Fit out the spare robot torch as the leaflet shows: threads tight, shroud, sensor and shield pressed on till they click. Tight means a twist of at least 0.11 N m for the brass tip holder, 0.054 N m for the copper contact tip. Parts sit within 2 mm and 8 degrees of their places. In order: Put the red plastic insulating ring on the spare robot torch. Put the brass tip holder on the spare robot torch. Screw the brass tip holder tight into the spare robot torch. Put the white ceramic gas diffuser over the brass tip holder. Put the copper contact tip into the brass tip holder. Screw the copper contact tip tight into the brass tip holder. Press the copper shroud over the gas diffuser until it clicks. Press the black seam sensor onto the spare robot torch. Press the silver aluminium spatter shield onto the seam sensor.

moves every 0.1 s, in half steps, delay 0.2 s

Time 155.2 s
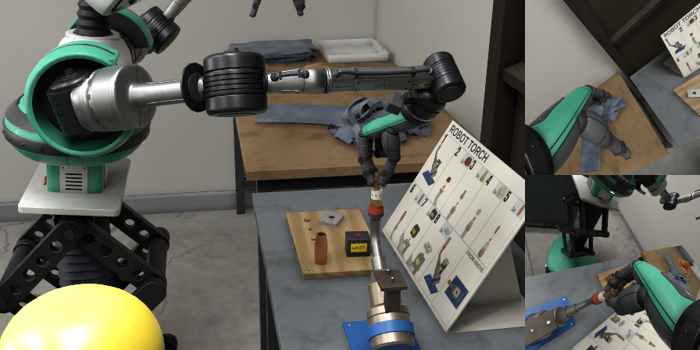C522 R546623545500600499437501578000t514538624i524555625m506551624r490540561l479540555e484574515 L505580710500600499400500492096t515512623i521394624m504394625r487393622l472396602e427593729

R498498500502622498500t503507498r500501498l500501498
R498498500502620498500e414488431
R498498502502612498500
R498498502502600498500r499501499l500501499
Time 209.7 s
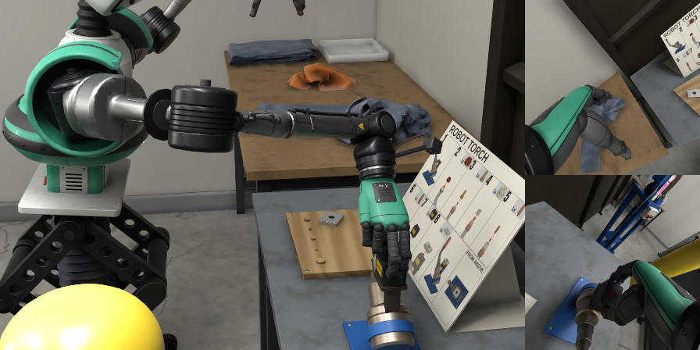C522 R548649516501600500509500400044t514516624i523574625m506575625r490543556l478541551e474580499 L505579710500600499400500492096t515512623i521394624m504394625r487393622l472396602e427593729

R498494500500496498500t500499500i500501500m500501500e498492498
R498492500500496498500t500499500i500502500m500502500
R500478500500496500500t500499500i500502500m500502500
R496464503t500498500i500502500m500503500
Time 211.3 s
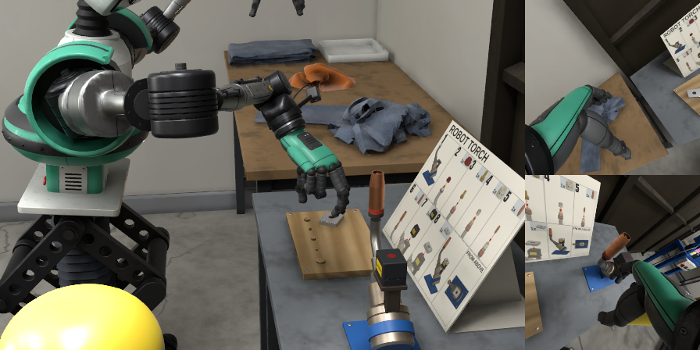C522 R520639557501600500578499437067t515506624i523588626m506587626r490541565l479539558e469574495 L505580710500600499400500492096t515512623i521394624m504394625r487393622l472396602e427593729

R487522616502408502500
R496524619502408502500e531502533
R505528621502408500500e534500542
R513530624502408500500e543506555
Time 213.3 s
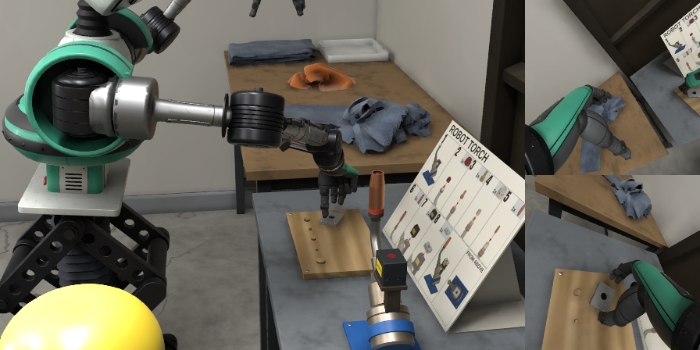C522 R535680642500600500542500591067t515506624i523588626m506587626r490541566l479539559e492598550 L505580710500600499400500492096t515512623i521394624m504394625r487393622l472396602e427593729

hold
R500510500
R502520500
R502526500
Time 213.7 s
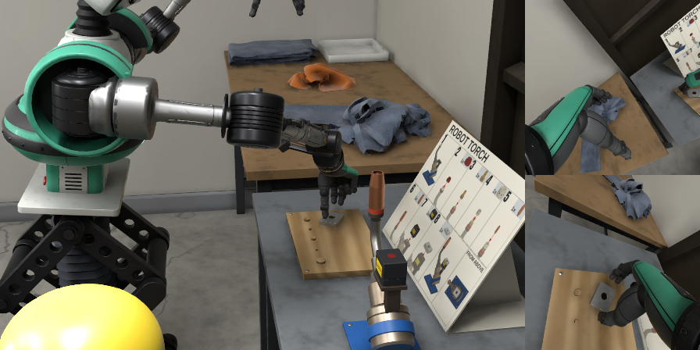C522 R535680642500600500542500591067t515506624i523588626m506587626r490541566l479539559e492598550 L505579710500600499400500492096t515512623i521394624m504394625r487393622l472396602e427593729

R502522502
R500520502
R500514500
hold
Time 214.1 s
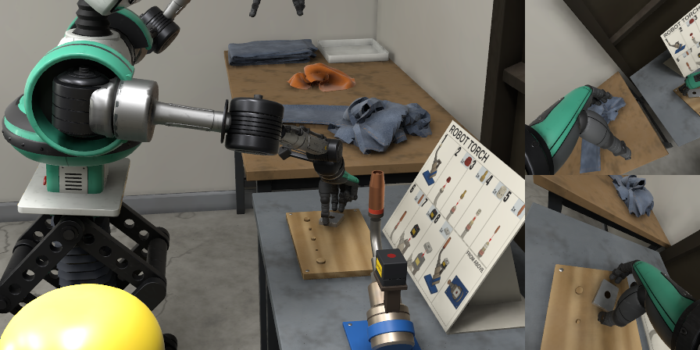C522 R535685642500600500542500591067t515506624i523588626m506587626r490541566l479539559e492601551 L505580710500600499400500492096t515512623i521394624m504394625r487393622l472396602e427593729

R498502500
hold
hold
R500500500
Rt500503500i500499500m500497500
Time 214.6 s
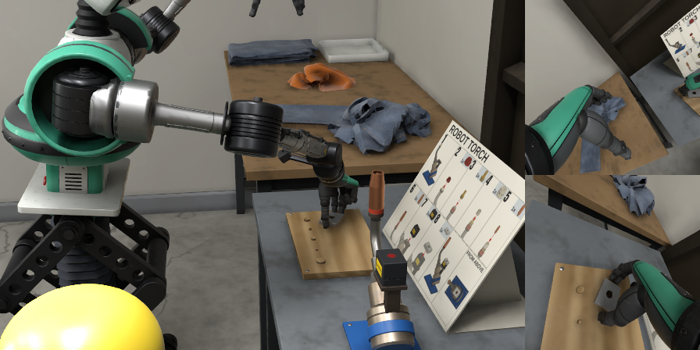C522 R535686642500600500542500591067t515506624i523588626m506587626r490541566l479539559e492603552 L505579710500600499400500492096t515512623i521394624m504394625r487393622l472396602e427593729

Rt500505500i500496500m500495500
Rt500505500
Rt500505500i500496500m500495500
Rt500504500i500496500m500495500
Rt500504500i500496500m500495500
Rt500504500i500496500m500495500
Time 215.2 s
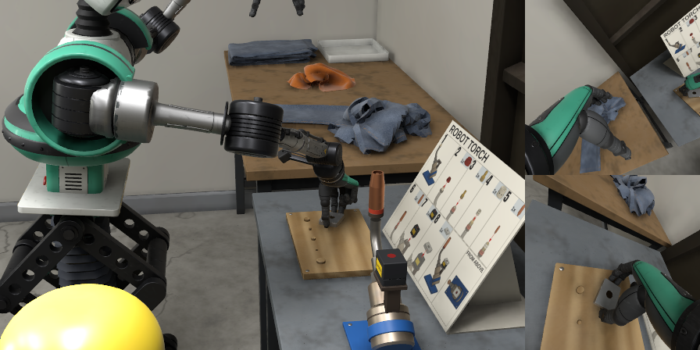C522 R536686642500600500542500591058t515511624i523584626m506583626r490541566l479539559e492603552 L505579710500600499400500492096t515512623i521394624m504394625r487393622l472396602e427593729

Rt500499500i500495500m500500499
Ri500495500
Rt500504500i500499500m500498500r500500499
Rt500511499i500499499m500495499r500500497l500500498
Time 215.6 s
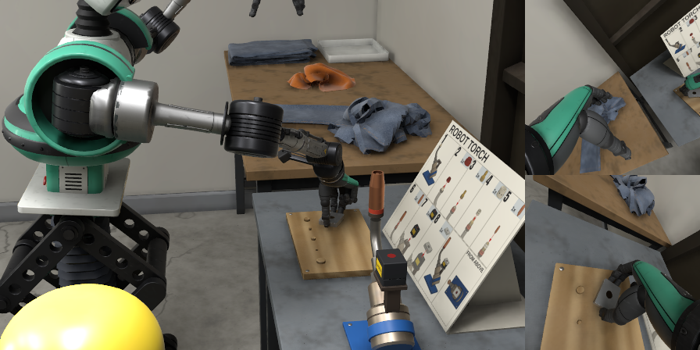C522 R536686642500600500542500591053t515512625i523580626m506580626r490541566l479539559e492603552 L505579710500600499400500492096t515512623i521394624m504394625r487393622l472396602e427593729

Rt501512499l501500497
R500496500i500496499m500495499r500500497
R500484500m500494499r500500497l501501497
R500468500t500509499
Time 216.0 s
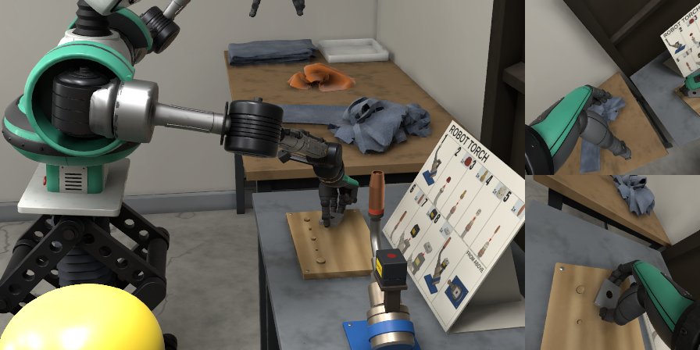C522 R536687642500600500542500591051t515513624i524580625m506579625r490541564l479539558e492603552 L505579710500600499400500492096t515512623i521394624m504394625r487393622l472396602e427593729

R497446496r500500497l500500498
R494428491500498500500r500500497l500500498e507452474
R484410479500496500500e506438458
R473400464500494500500r499501497l500501498e501432439
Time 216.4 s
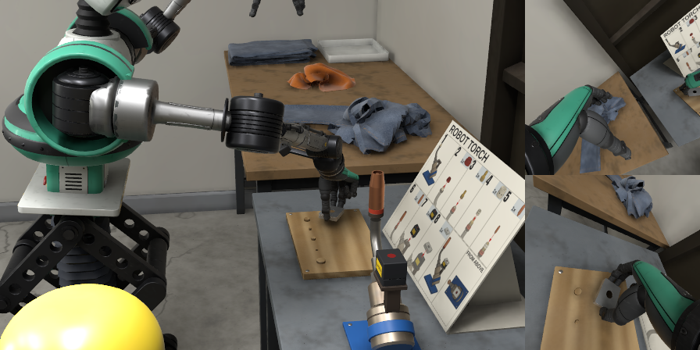C522 R535681642500600500542500591051t515513624i524579625m506579625r490541561l479540555e492599550 L505580710500600499400500492096t515512623i521394624m504394625r487393622l472396602e427593729

R461396444500492502500e493434420
R453400425500490502500e481438402
R450410410500488502500r500501498l500501499e472450395
R451418401498486502500e461462389
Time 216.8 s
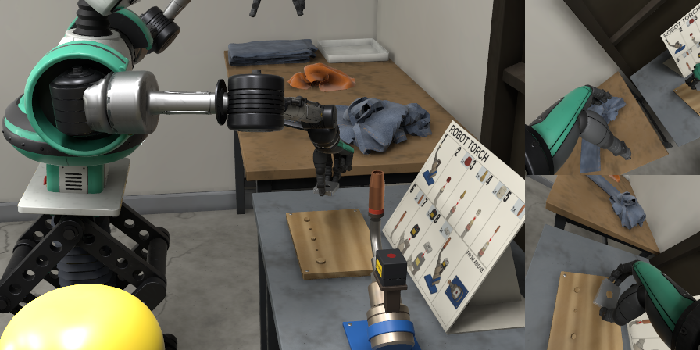C522 R531662635501600500538499592051t515513624i524579625m506579625r490541558l479541552e493586538 L505580710500600499400500492096t515512623i521394624m504394625r487393622l472396602e427593729

R453428393498484502500e450478387
R458436386498482502500e440488389
R467442380498482502500e431498391
R474448375498480502500e427504404
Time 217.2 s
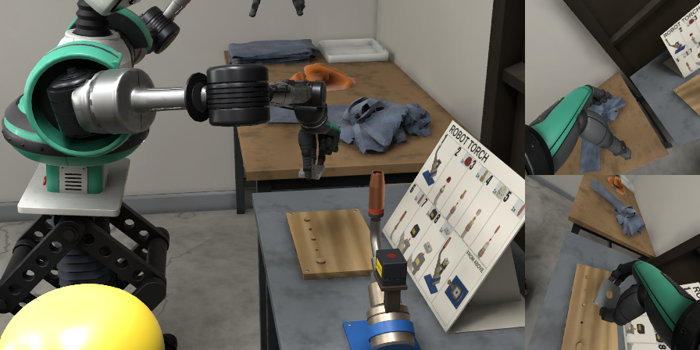C522 R521645616501600500530499595051t515513624i524579625m506579625r490542556l478542551e485578516 L505580710500600499400500492096t515512623i521394624m504394625r487393622l472396602e427593729

R482456371498480502500
R492458369498480502500
R503464367499480504500
R513468365499480504500
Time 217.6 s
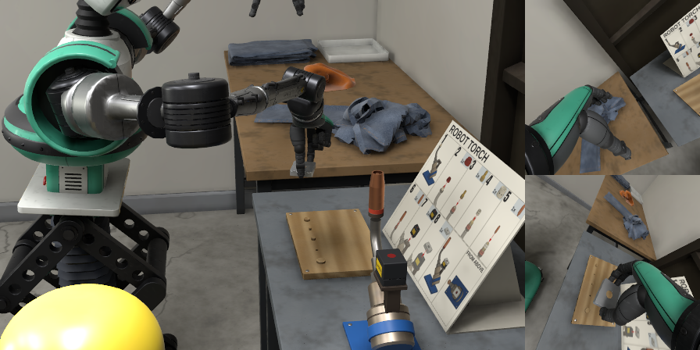C522 R516634591501600500518499598051t515513624i524579625m506579625r490542556l478542551e471578496 L505579710500600499400500492096t515512623i521394624m504394625r487393622l472396602e427593729

R523474365498482502500e451508467
R534478367500484502500e463502478
R545484371500484502500
R554490374498486502500
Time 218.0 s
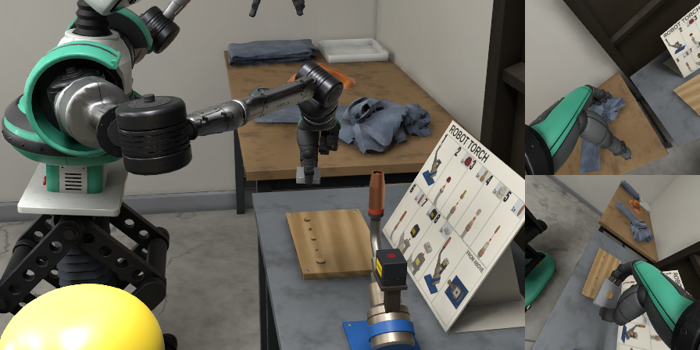C522 R518628565501600500505500600051t515513624i524579625m506579625r490542556l478542551e458582485 L505579710500600499400500492096t515512623i521394624m504394625r487393622l472396602e427593729

R562500378498488500500
R571506383498490500500
R574516394e546496528
R572524409498496500500
